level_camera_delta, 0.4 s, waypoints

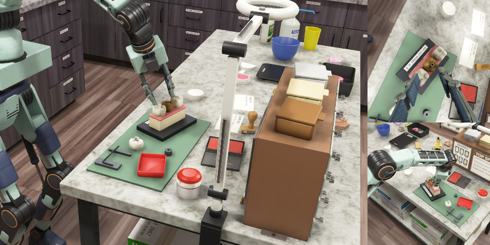R -37 565 1194, 27 91 31, 90 -35 27, 45. Base. Camera 701, 3 48 88, 100 -5 0

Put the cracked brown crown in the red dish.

R512502520534578523505 B500500500
